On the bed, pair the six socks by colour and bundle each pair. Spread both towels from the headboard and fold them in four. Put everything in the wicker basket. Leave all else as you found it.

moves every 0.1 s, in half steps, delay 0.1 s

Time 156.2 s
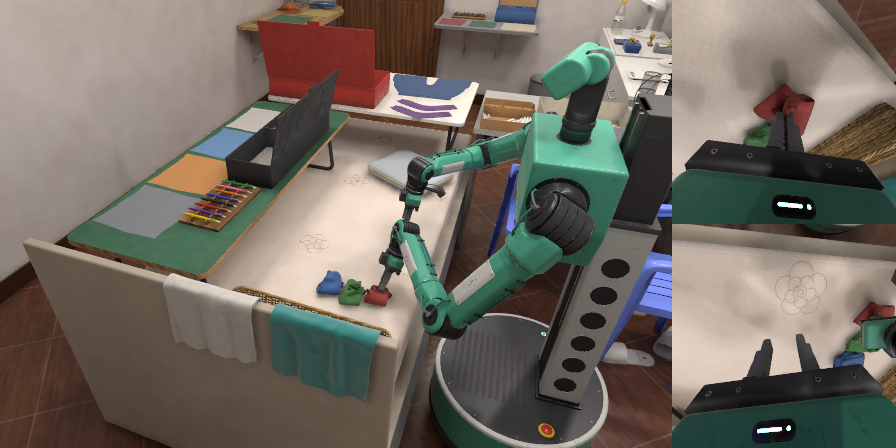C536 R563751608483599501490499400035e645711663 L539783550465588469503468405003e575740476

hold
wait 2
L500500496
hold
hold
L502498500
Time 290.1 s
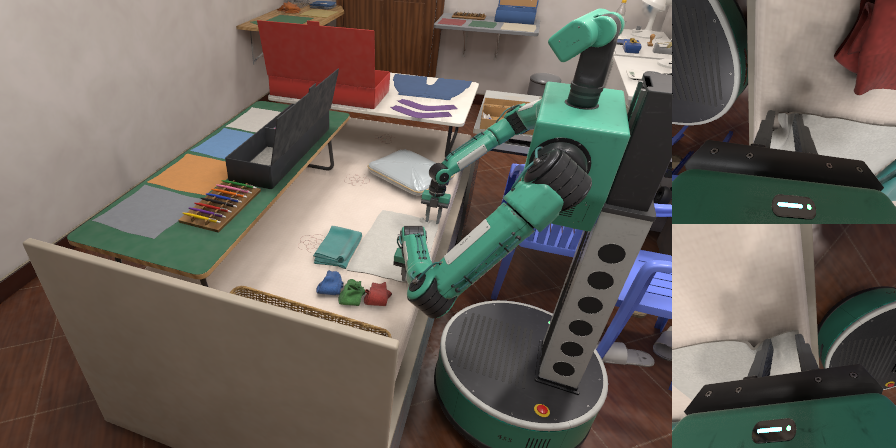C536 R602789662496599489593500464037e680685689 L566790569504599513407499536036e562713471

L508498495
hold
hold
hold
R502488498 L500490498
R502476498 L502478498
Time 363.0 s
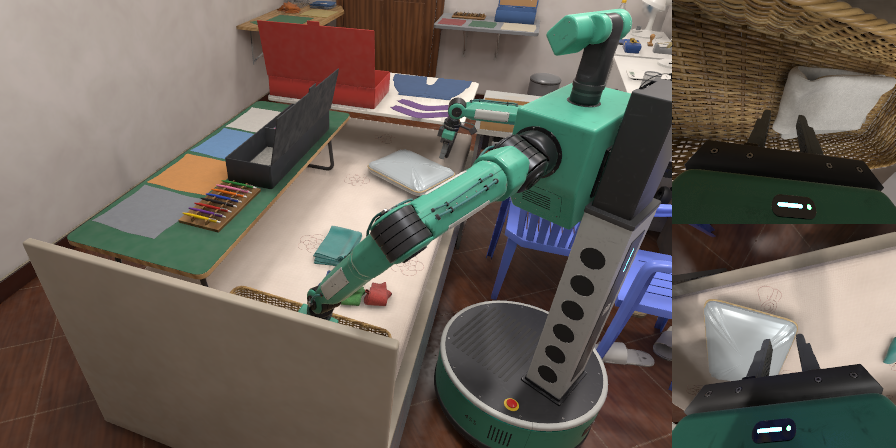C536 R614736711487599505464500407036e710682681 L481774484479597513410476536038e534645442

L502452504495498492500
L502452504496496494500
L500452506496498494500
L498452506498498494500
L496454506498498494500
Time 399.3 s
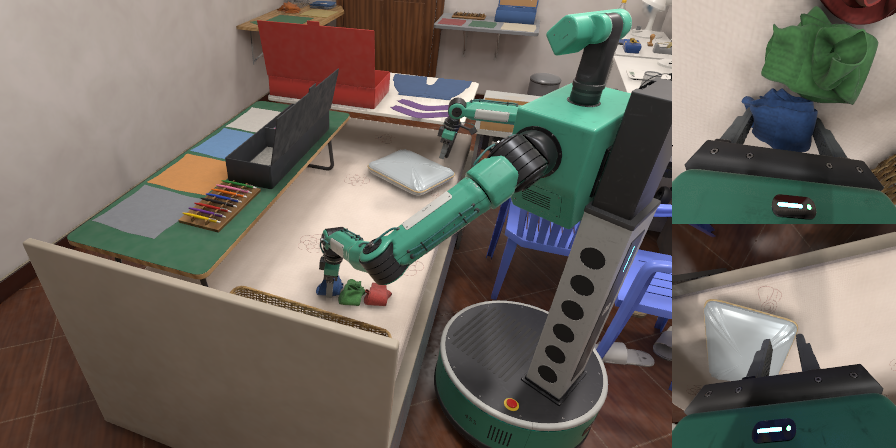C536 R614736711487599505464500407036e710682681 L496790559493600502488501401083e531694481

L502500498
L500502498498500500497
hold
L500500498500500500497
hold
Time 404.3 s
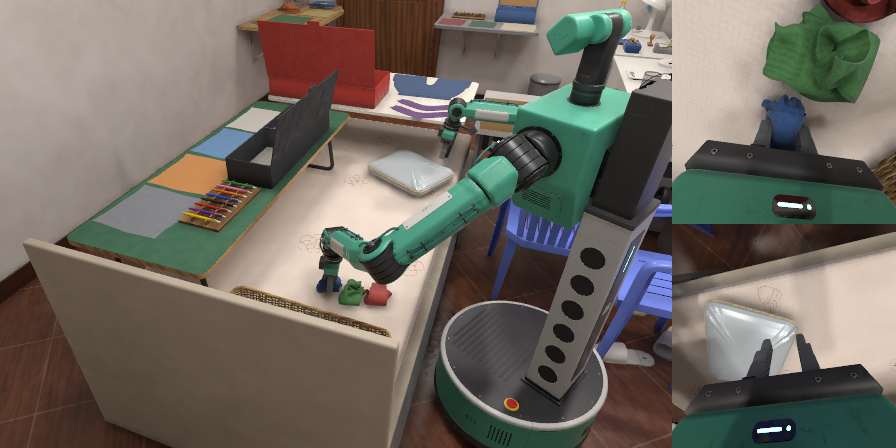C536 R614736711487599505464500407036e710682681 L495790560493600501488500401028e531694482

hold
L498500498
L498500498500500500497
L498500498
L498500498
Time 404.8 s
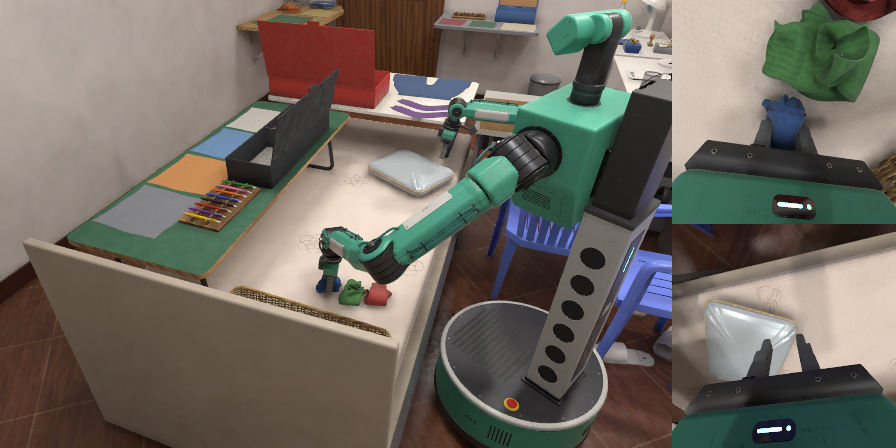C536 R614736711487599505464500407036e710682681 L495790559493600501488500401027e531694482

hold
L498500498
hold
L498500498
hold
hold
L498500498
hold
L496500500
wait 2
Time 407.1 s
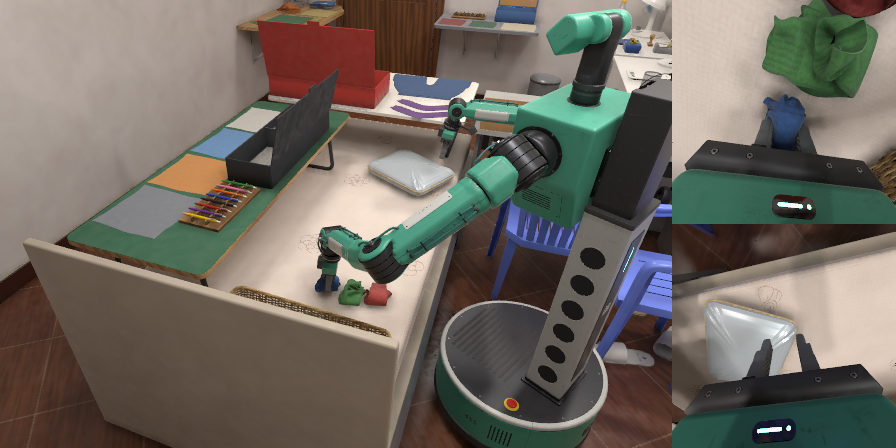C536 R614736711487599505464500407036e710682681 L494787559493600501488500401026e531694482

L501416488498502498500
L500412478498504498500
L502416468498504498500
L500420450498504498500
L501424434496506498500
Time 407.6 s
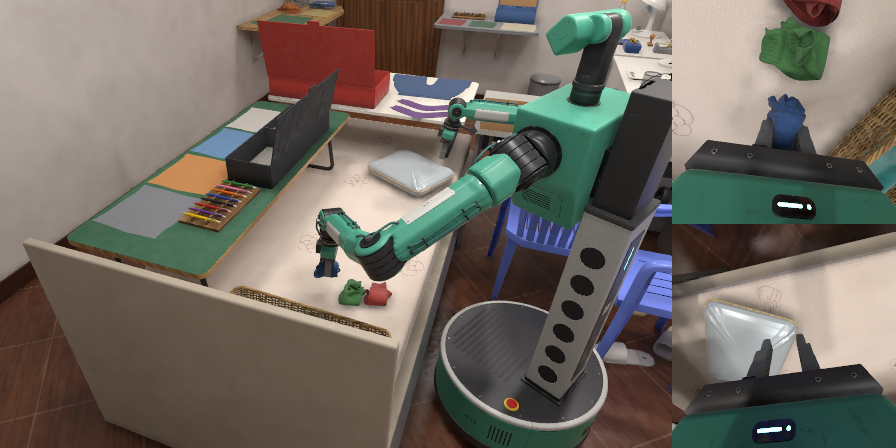C536 R614736711487599505464500407036e711682681 L494767554494600500485499401025e528683472

L500432422496506498500
L500444416496506498500
L500462416496506498500
L500478416496506498500
L502488414496506498500
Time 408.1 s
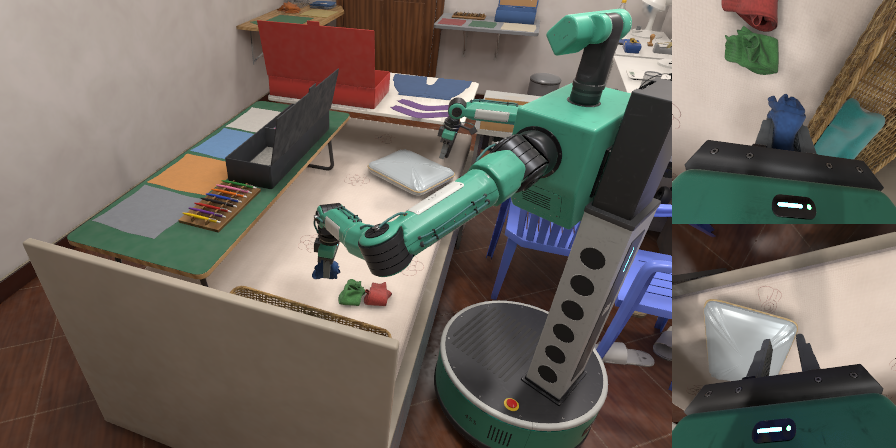C536 R614736711487599505464500407036e711682681 L494753534495600497480496402025e529666456

L501492408496506498500
L501494404496506498500
L501496402496506498500
L501496402496506498500
L501496404496506498500
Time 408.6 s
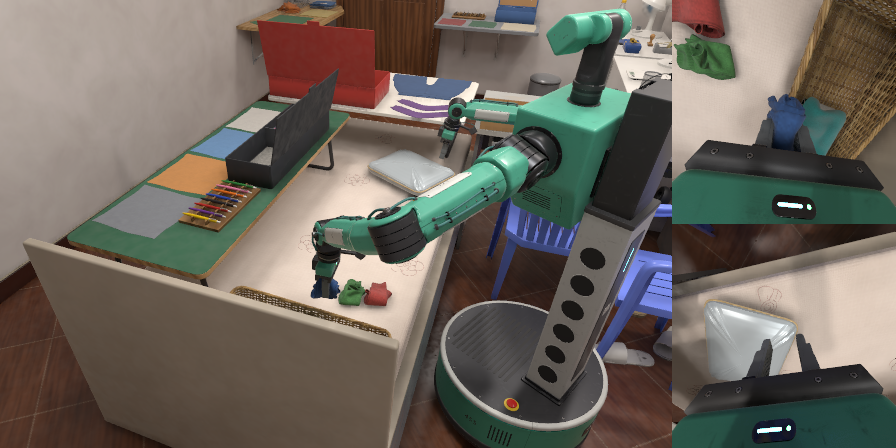C536 R614736711487599505464500407036e710682681 L494751512496600494475493403025e533648445

L499496408496506500500
L499500410496506500500
L499512410496506498500
L497528410494506498500
L498548414494506500500
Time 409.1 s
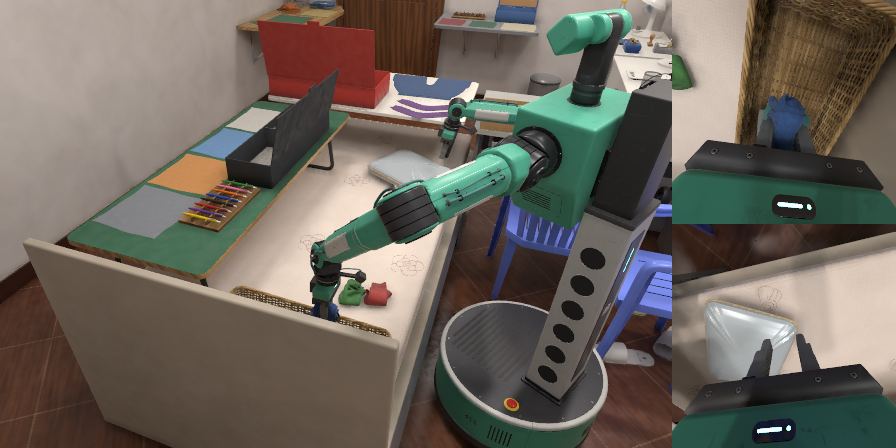C536 R614736711487599505464500407036e710682681 L494753485497599490469490405025e536632440

L496560424494506500500
L498568444494504500500
L499574464496504500500
L501582480
L501584488
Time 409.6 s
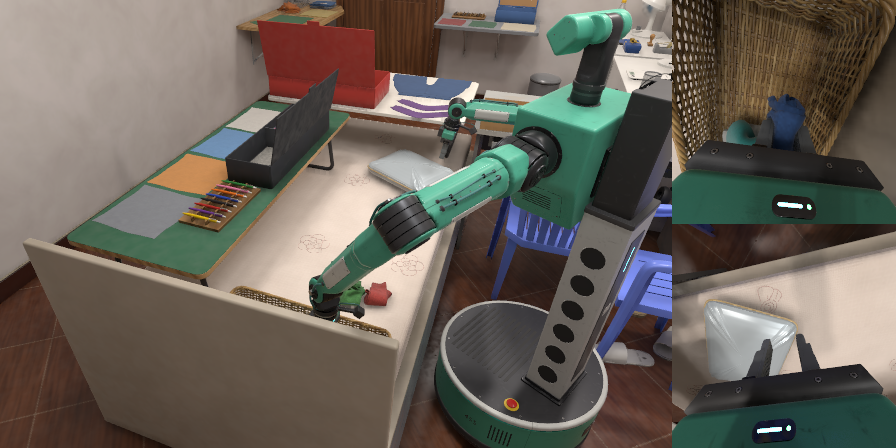C536 R614736711487599505464500407036e710682681 L493771470497599486465486407025e535639441

L502572494
L500554496498500502500
L500528500
hold
hold
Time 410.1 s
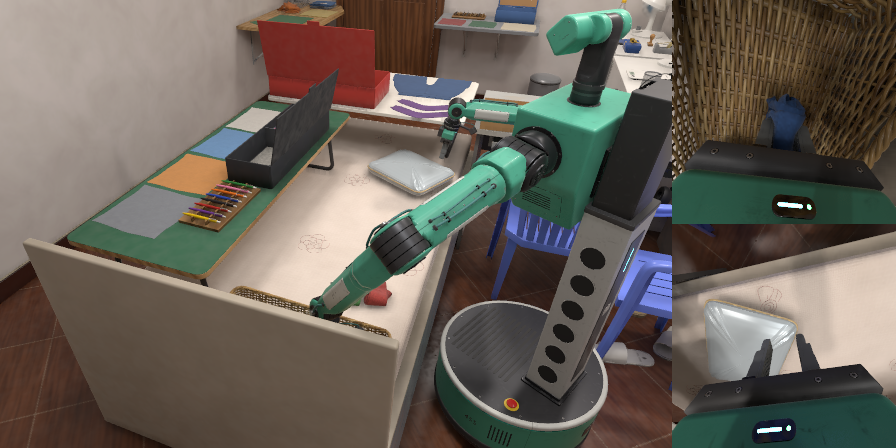C536 R614736711487599505464500407036e710682681 L493785469496599486465485407025e534654444

hold
L502496502502500500540
L502496502502500500540
L502494502500500502537
L502492504
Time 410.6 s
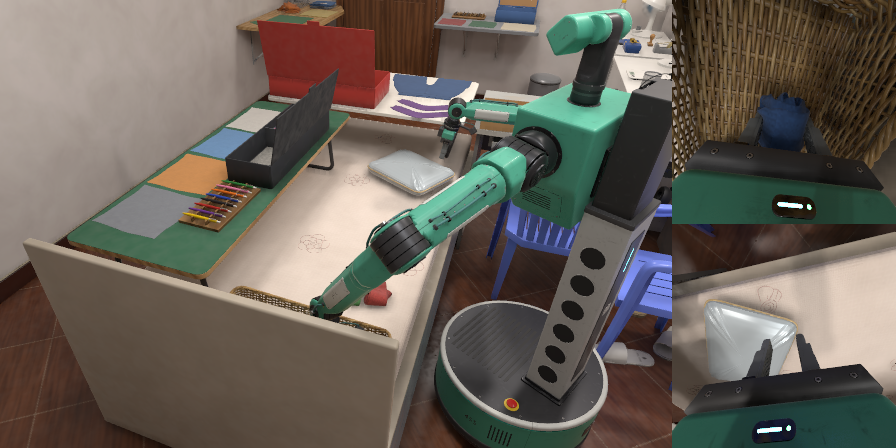C536 R614736711487599505464500407036e710682681 L493785469496599486465486407064e535653444

L504480504
L504466504
L504444506
L505428508
L507418512506498500500
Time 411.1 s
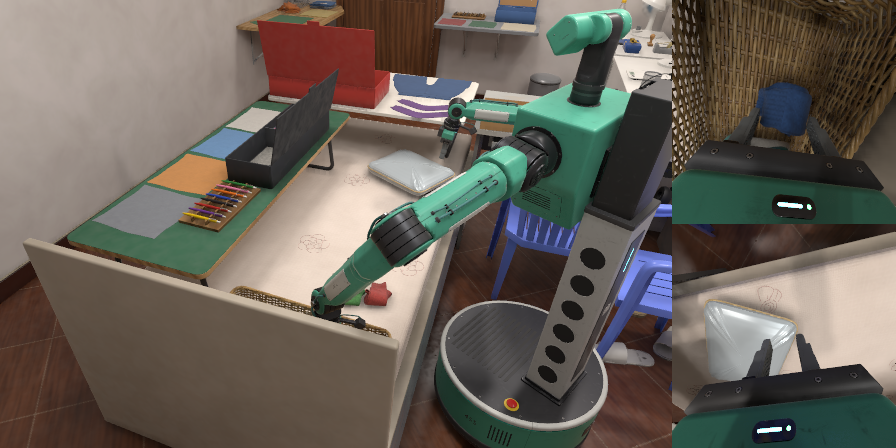C536 R614736711487599505464500407036e710682681 L493777470495599486465485407070e535647442

L509416517510496499500
L510418525512496497500
L510428531510496497500e513452489
L508456522e510474493
L505482510e504492498
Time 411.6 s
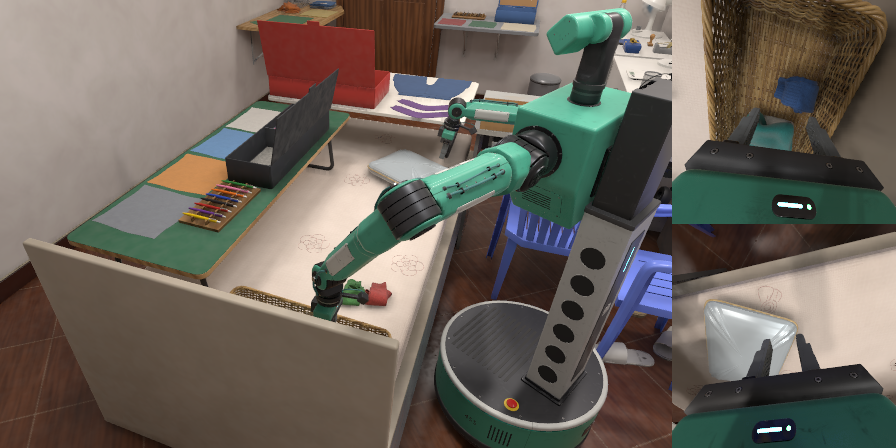C536 R614736711487599505464500407036e710682681 L495757476497600493468493406070e537629440

L504498500500500498500e500502500
hold
hold
L509492515502498500532
L517482535502496500500
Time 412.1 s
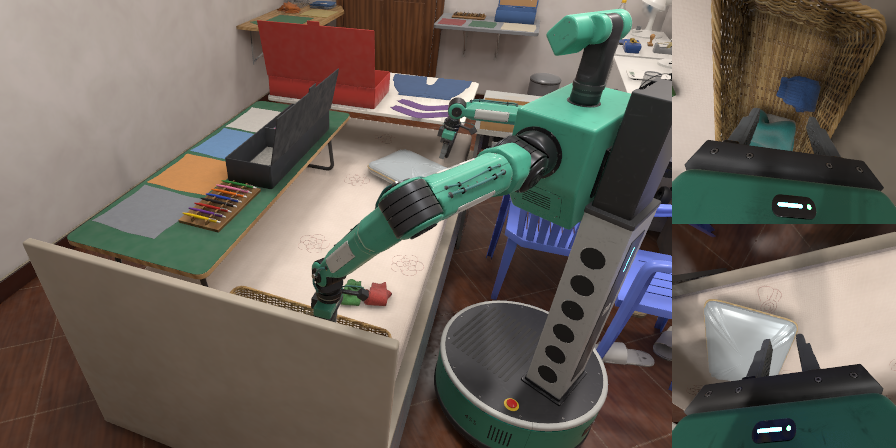C536 R614736711487599505464500407036e710682681 L495756477497600494468493406070e537628440

L524474558502492502500
L529474574502490502500
L534482584504490502500
L536492588504490502500
L537500590504490502500
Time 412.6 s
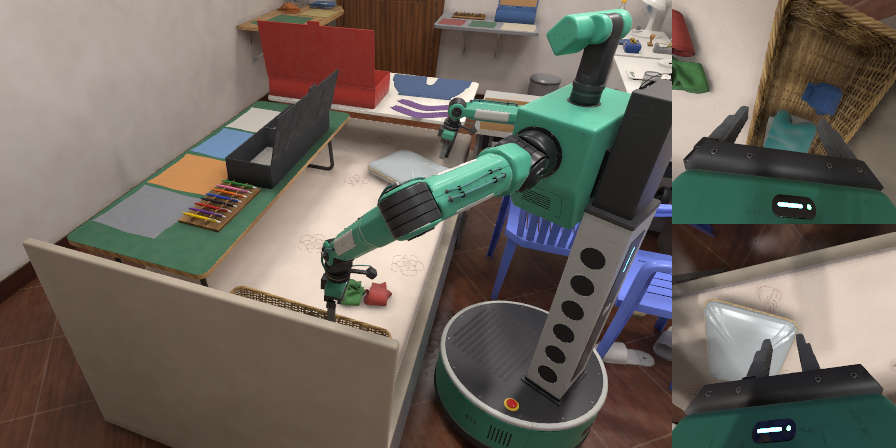C536 R614736711487599505464500407036e710682681 L502752494497600496475495403102e537630440

L537504592506490502500
L537510590506492502500
L534514584506492502500
L529524572506492502500
L524534560504492502500
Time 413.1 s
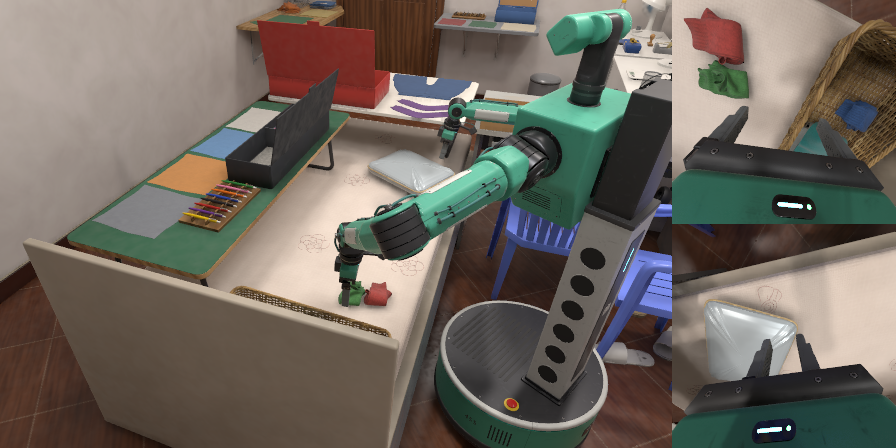C536 R614736711487599505464500407036e710682681 L510754517495600500484499401102e534644443

L520556551502494502500
L517574545500496504500
L514572531
L510556521500498502500
L503530510
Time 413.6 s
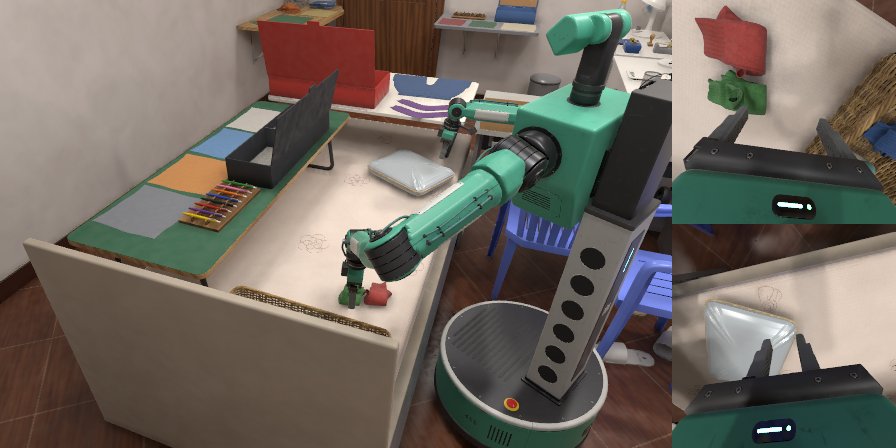C536 R614736711487599505464500407036e710682681 L514770528494600501488500401102e532664450

hold
hold
hold
L502508500
L500520502
L500532504
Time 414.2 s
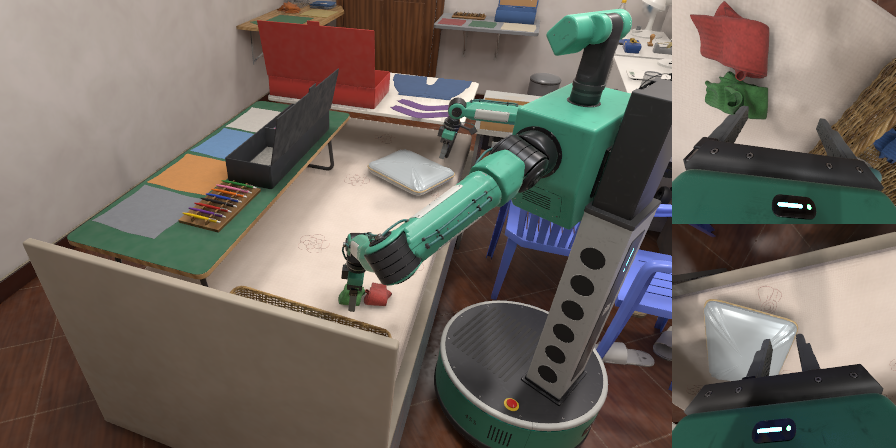C536 R614736711487599505464500407036e710682681 L514774529493600501488500401102e532669452

L499534508
L499526514
L499516518e495520520
L504508528
L505504538
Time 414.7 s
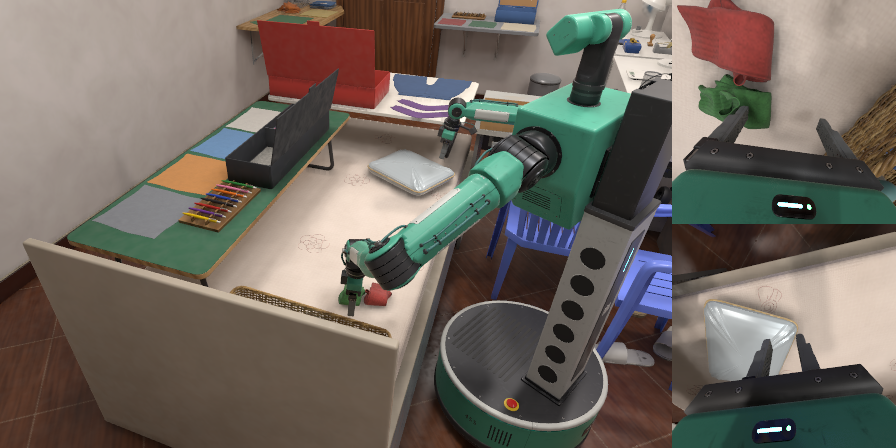C536 R614736711487599505464500407036e710682681 L514781532493600501488500401102e533675456

L505502544
L505504546
L505506544
L503508540
L502514530
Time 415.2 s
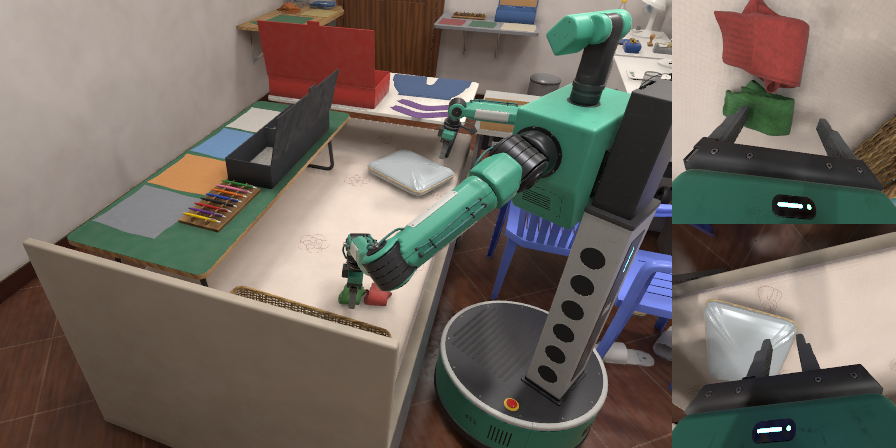C536 R614736711487599505464500407036e710682681 L515783543493600501488500401102e532683463

L503522520
L503524510
L502522506
L502512500
L502504500
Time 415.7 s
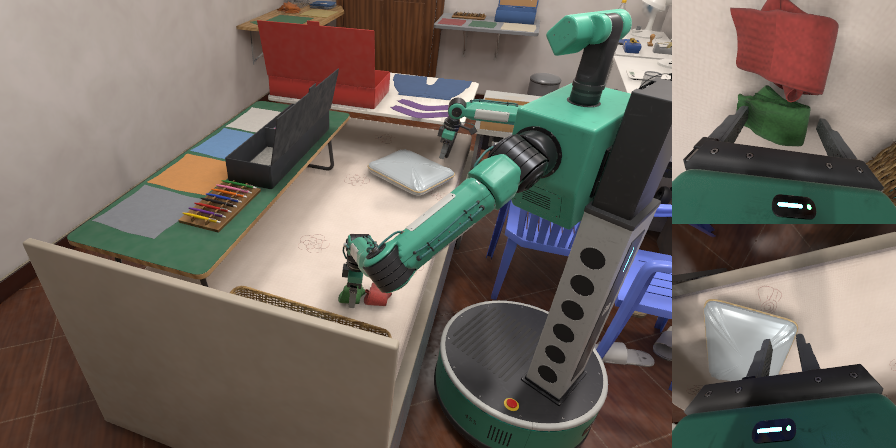C536 R614736711487599505464500407036e710682681 L515788548493600501488500401102e533688468

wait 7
L502502498
hold
hold
L500502498500500500497
hold
hold
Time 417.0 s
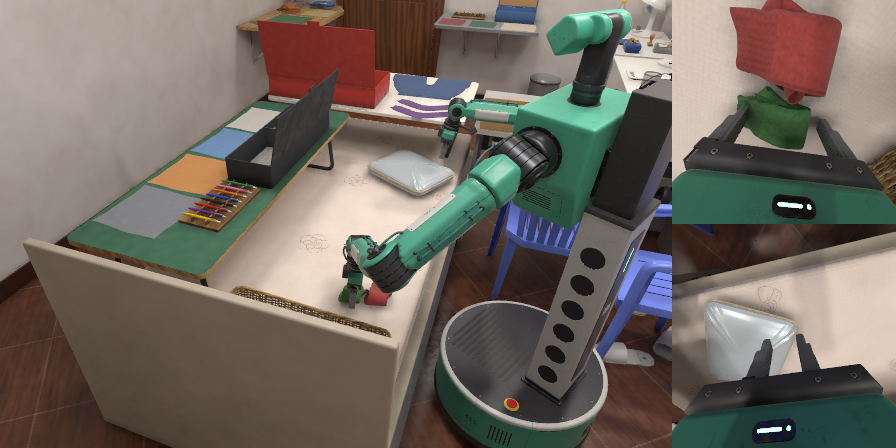C536 R614736711487599505464500407036e710682681 L515789548493600502488501401102e533689467

L500500496500498500497
hold
L500502496500500500497
L500502498
L500502498500500500497
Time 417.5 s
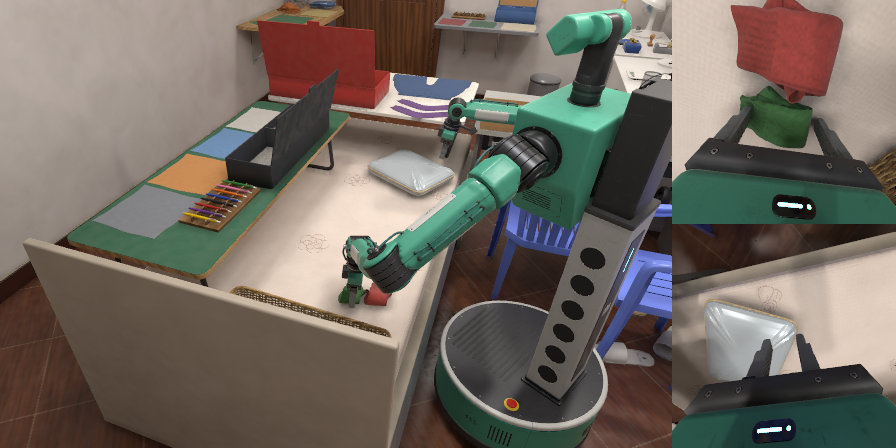C536 R614736711487599505464500407036e710682681 L515789548493600503488502401093e533688467

hold
L500502496500500500497
hold
L498502496500500500497
hold
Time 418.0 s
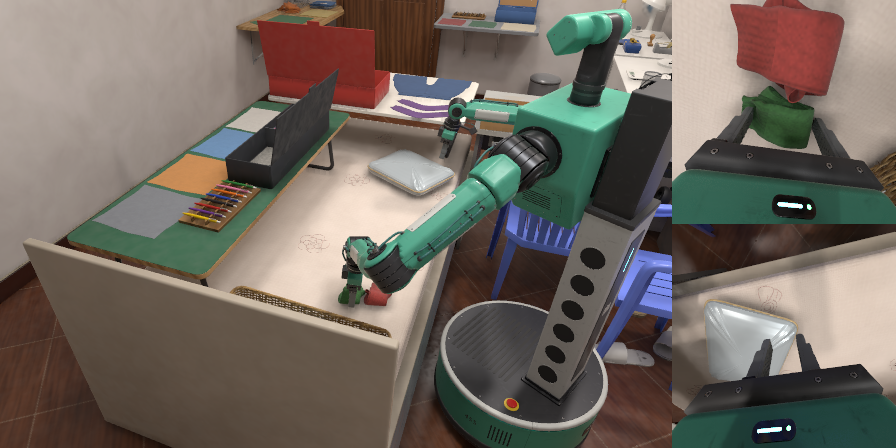C536 R614736711487599505464500407036e710682681 L515789548493600504488503401088e533688467

L500502496500500500497
hold
L498502496500500500497
hold
L498500496500500500497
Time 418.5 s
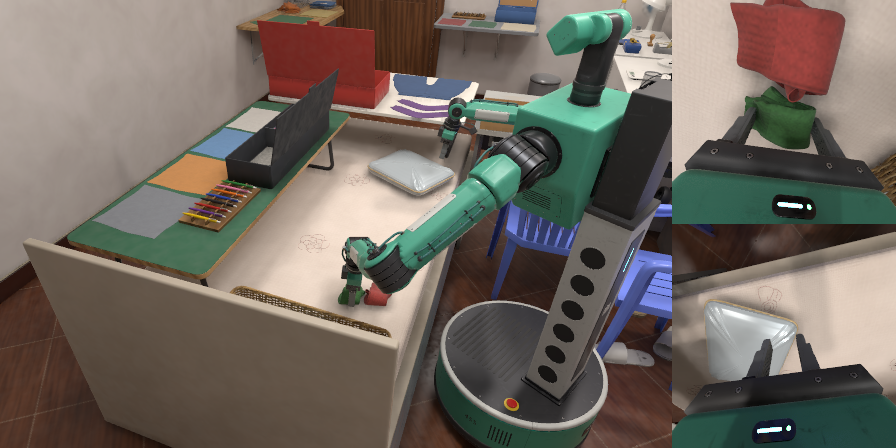C536 R614736711487599505464500407036e710682681 L514789549494600505488505401080e533688466

hold
L500502496500500500497
hold
L498502496498498500497
hold
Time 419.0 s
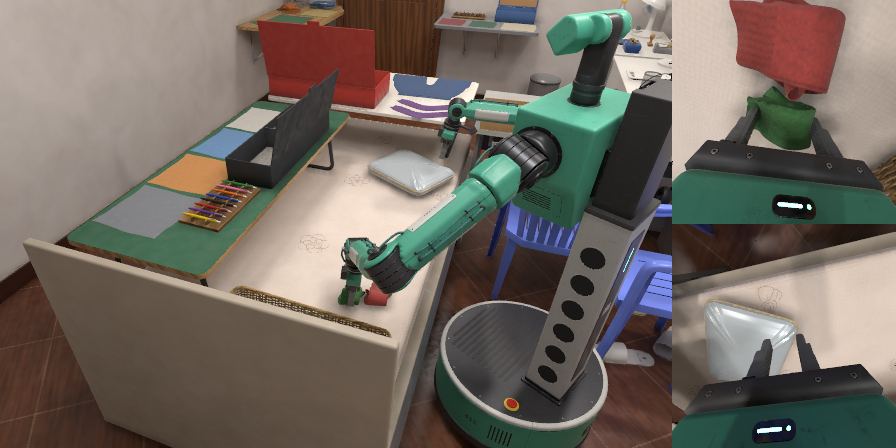C536 R614736711487599505464500407036e710682681 L514789549494600507488506401075e533688466

L498500498498500500497
hold
L498502496498500502497
hold
L500500496498500500497
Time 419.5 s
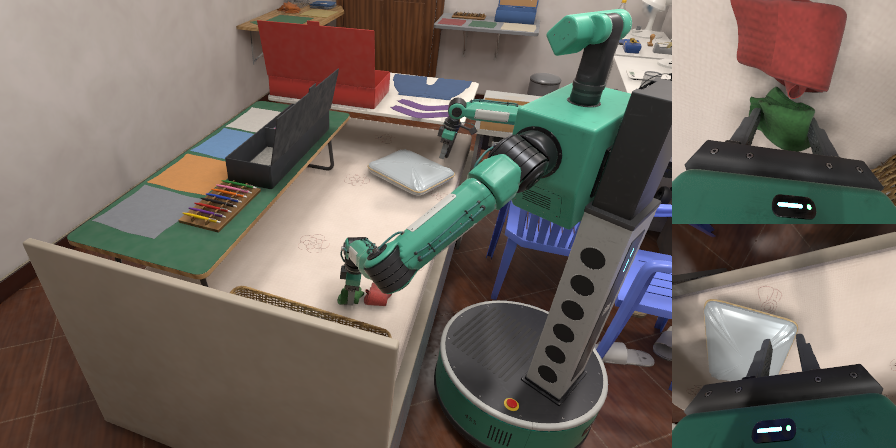C536 R614736711487599505464500407036e710682681 L514789549494600506488505401067e533688466

hold
L498502496500500500497
hold
L498502496498500500497
hold
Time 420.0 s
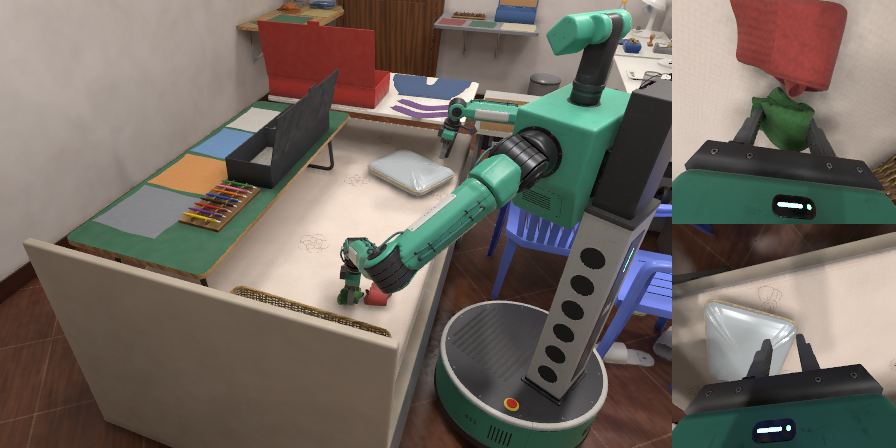C536 R614736711487599505464500407036e710682681 L513789549494600507488506401062e533688466

L500500498498500500497
hold
L498502496498498500497
hold
L500502498500500500497
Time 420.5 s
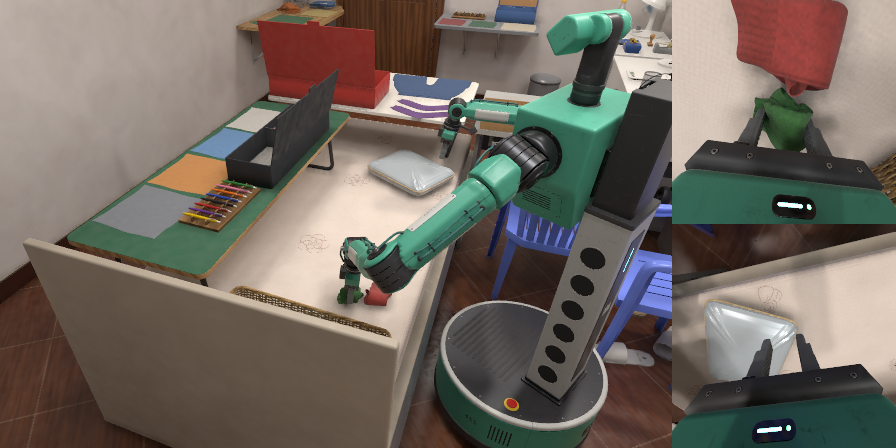C536 R614736711487599505464500407036e710682681 L513789549494600506488505401054e533688467

hold
L500502496498500500497
hold
L500502496498500500497
hold
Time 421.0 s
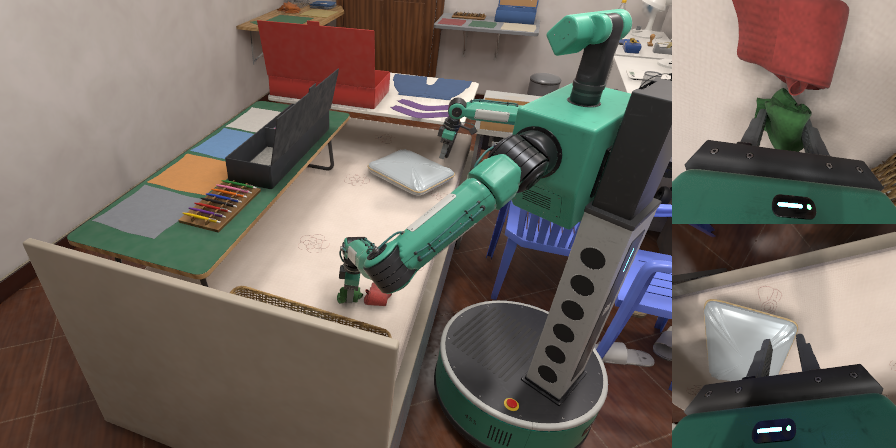C536 R614736711487599505464500407036e710682681 L513789549494600506488505401049e533688467

L502502496498500500497
hold
L502502496500500500497
hold
L502502496498500500497
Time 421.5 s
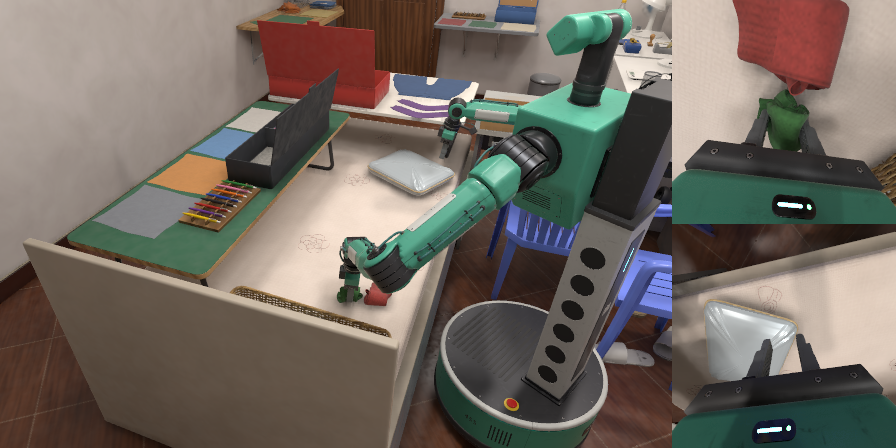C536 R614736711487599505464500407036e710682681 L513789549494600506488506401042e533688467

hold
L500502496498500500497
hold
L502502496498500500497
hold
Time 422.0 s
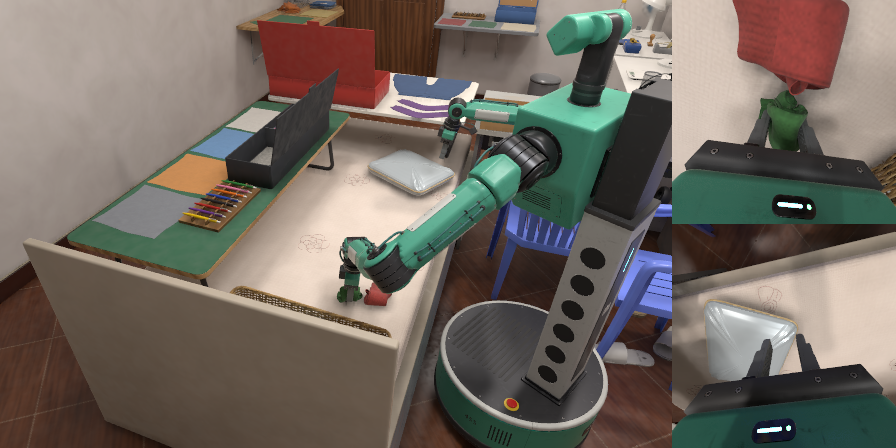C536 R614736711487599505464500407036e710682681 L513789549494600506488505401038e533688467

L502502496500500500497
hold
L502502496498500500497
hold
L500504496498500500497
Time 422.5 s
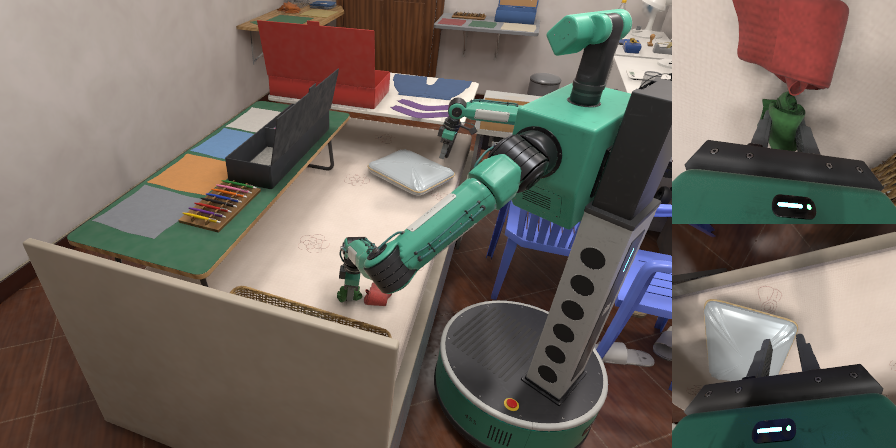C536 R614736711487599505464500407036e710682681 L513789549494600506488506401032e533688467

hold
L502502496500500500497
hold
L502504494498500500497
L500496494
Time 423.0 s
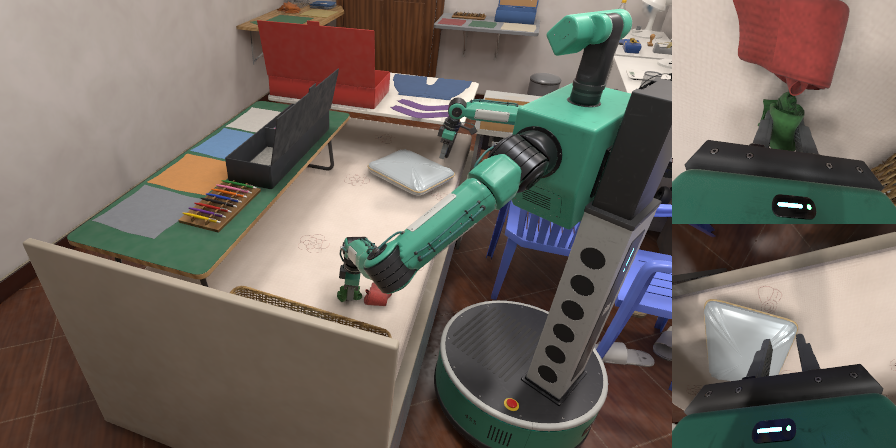C536 R614736711487599505464500407036e710682681 L513789549494600507488506401029e533688467

L500478494
L500454494496502498497
L497428492
L497416488496504498497
L496414478496504498500
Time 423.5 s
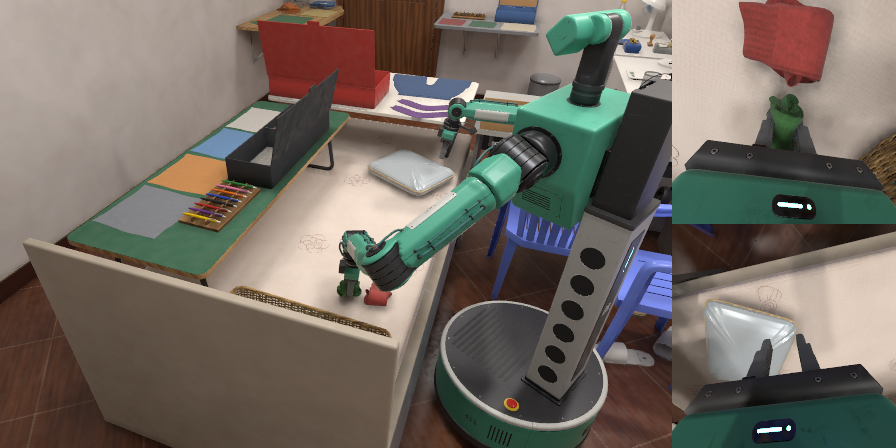C536 R614736711487599505464500407036e710682681 L513783548494600505487504401025e532683464

L497418464496504498497
L498420446496506498500
L499426432494506498497
L500436422494506498500
L502450418496506498500
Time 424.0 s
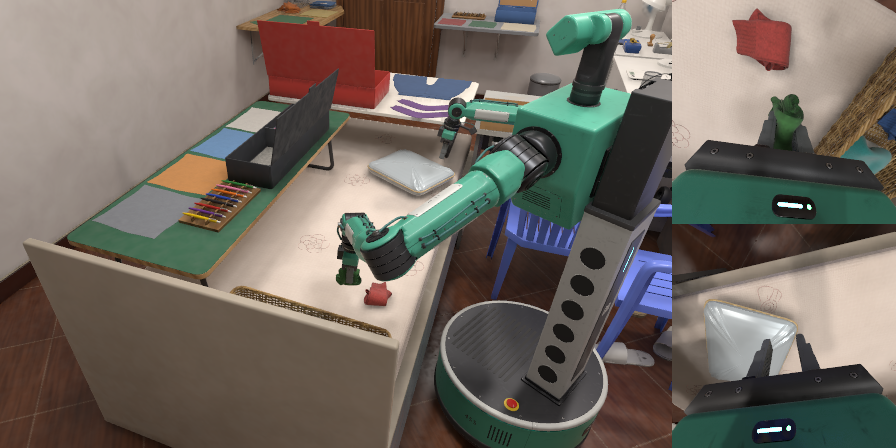C536 R614736711487599505464500407036e710682681 L512760537495600501483500401021e530666454

L502468418496506498500
L502484416494506498500
L504492414494506498500
L505494409494506498500
L507494405496506498500
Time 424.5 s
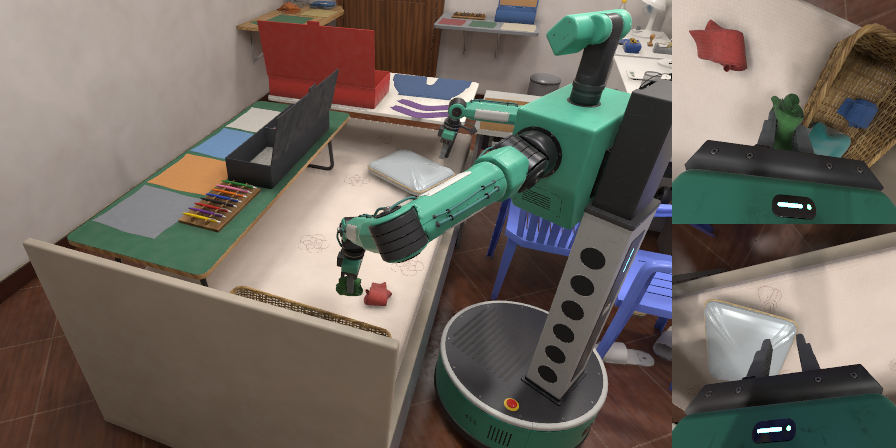C536 R614736711487599505464500407036e710682681 L512752515497600496477496403021e534645443

L507494403496506498500
L507494403494506500500
L505496405494506500500
L503498410496508498500
L502504412496508498500e512464497
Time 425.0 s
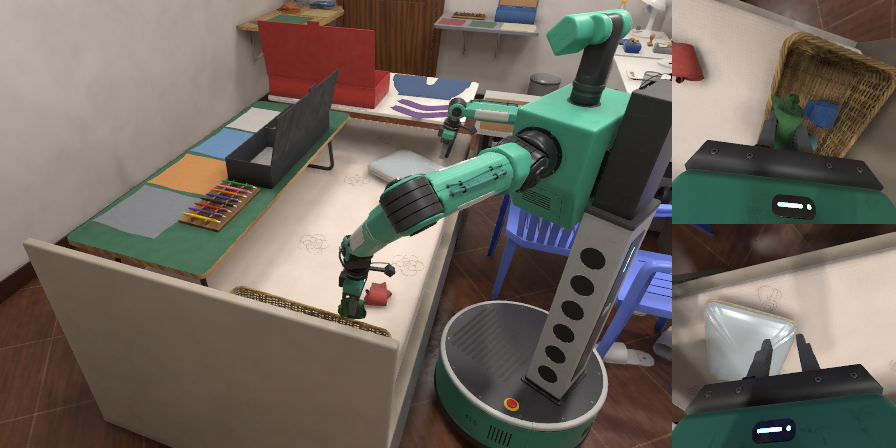C536 R614736711487599505464500407036e710682681 L513751491497600492472492404021e538625440

L500518412494506500500e510482493
L500536412494504500500e500500500
L498552416496506500500e494518500
L499564430496506498500e488538503
L497568452
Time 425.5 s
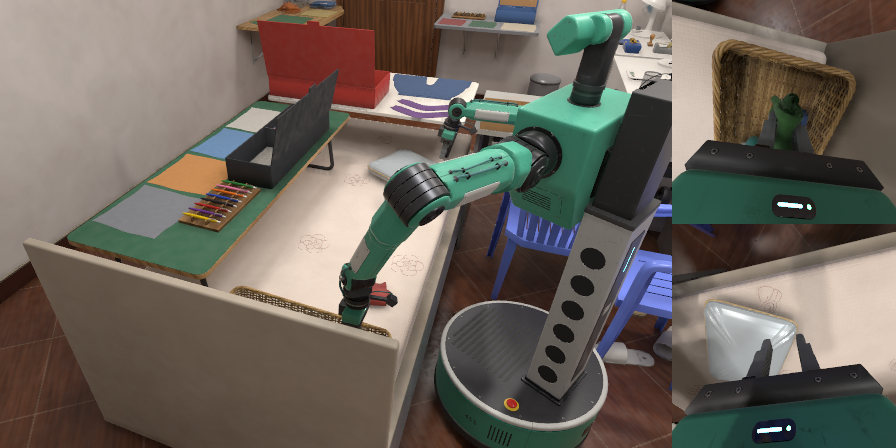C536 R614736711487599505464500407036e710682681 L513759468497599488467488406021e539621439

L500574470498502500500
L499578482
L501580488
L501568492
L502546496
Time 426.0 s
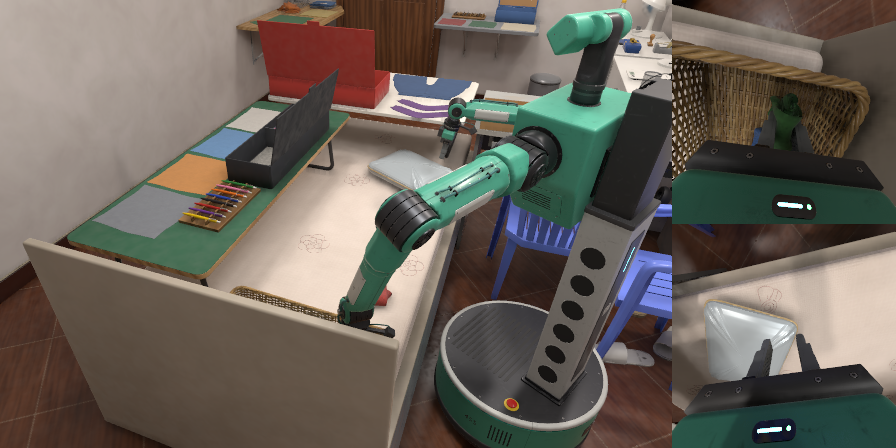C536 R614736711487599505464500407036e710682681 L513779460498599487465487407021e536638440

L502520500
hold
hold
hold
L500500504500500500540
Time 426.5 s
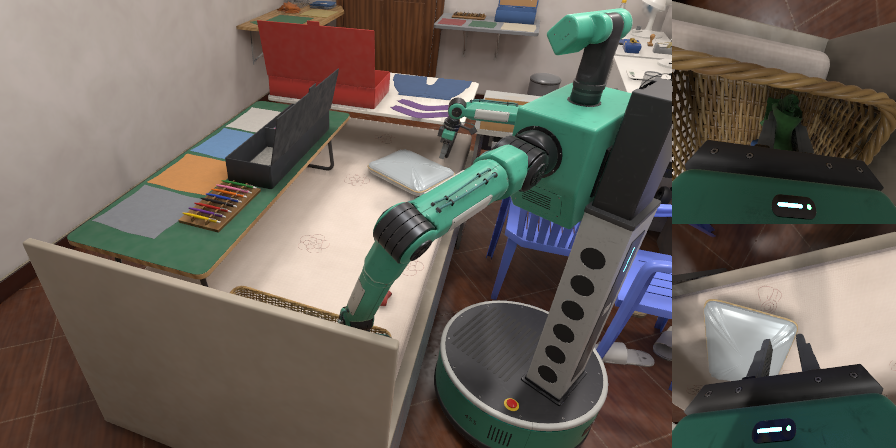C536 R614736711487599505464500407036e710682681 L513785459497599487465487407021e535644441

L500498506500500500540
L503496508500500500540
L502490506500500500520
L502480504
L502466502
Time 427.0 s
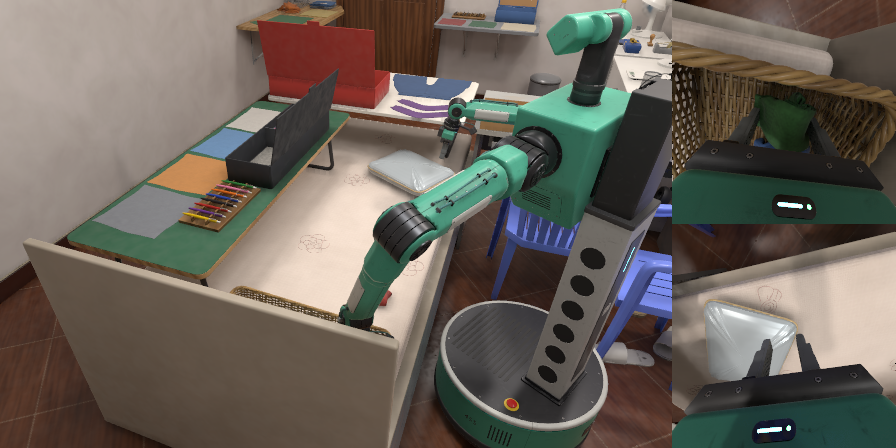C536 R614736711487599505464500407036e710682681 L513784461498599487465487407070e535643441

L504446506
L505428508
L505418514504498502500
L505416520506496504500
L508420531508496501500
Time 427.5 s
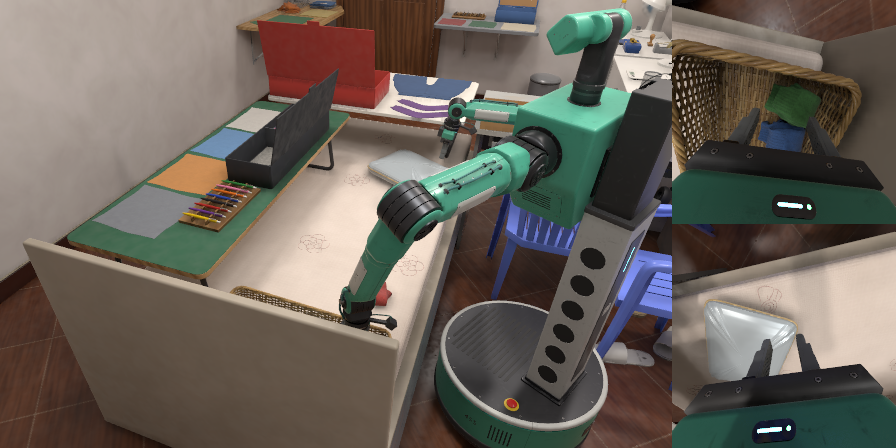C536 R614736711487599505464500407036e710682681 L513768463497599489466488407070e537630440

L511428539510496497500
L510456527
L505482510
hold
hold
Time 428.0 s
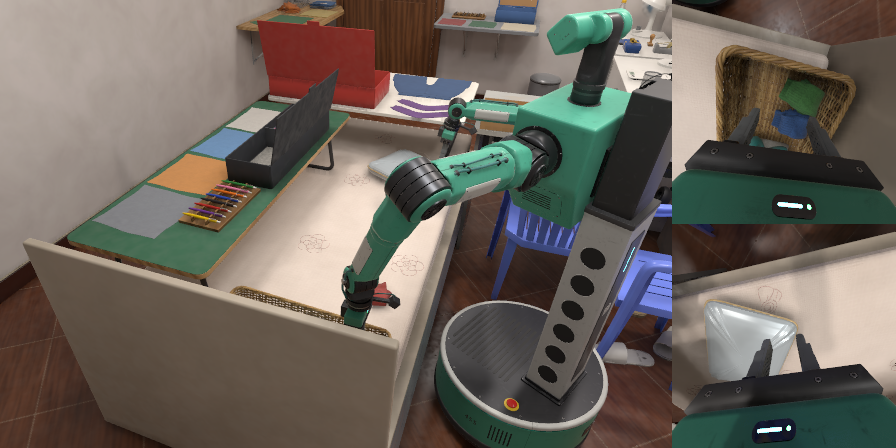C536 R614736711487599505464500407036e710682681 L515756469498600493468493406070e540618440

hold
hold
L507492518500498500530
L513484537502498502500
L520478561502496502500
L526476576502494502500
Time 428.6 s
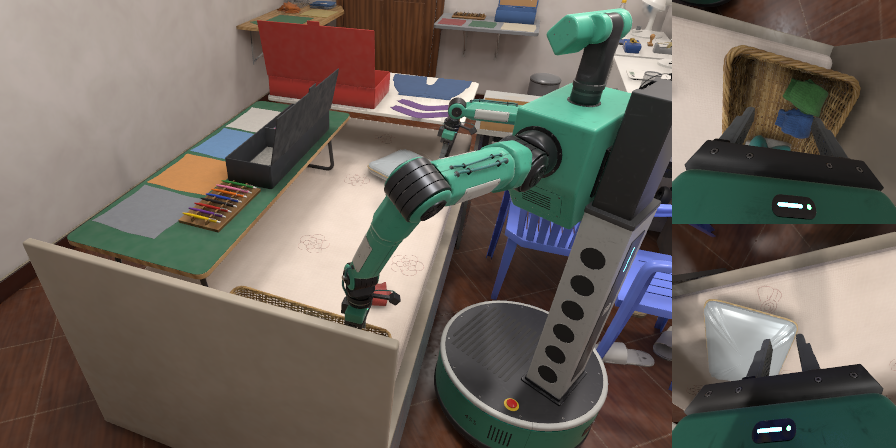C536 R614736711487599505464500407036e710682681 L516755473498600494469493405095e540618440

L526480586502492502500
L528488588504492502500
L529496590504494502500
L529502590504494502500
L529506590504492502500
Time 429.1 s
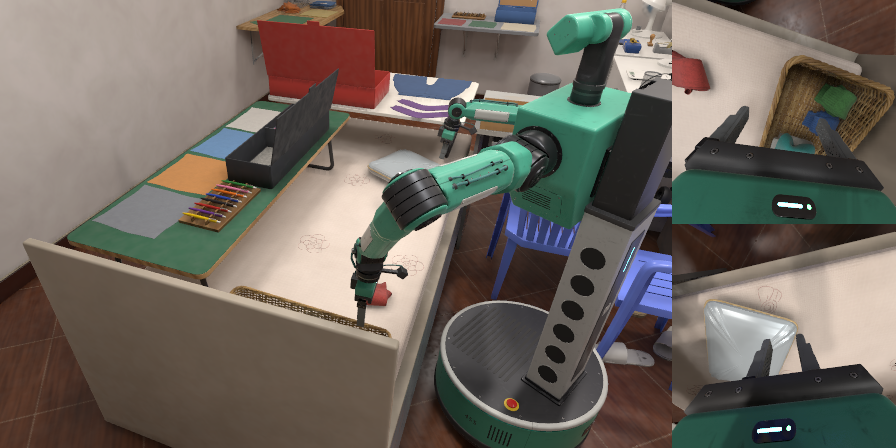C536 R614736711487599505464500407036e710682681 L522751494496600496475495403100e538625439

L529508592504492502500
L527510592504492502500
L527512590504492502500
L524514584504492502500
L524518578504494502500
